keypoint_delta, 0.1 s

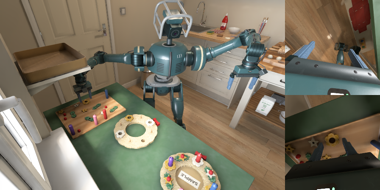R -410 663 893, -1 100 0, 79 0 61, 62. L 536 469 732, 0 100 0, -100 0 -1, 110. Base. Camera 705, 0 58 82, 100 1 0

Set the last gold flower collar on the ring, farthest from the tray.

R498512501499500500500500499 L500500500 B500500500
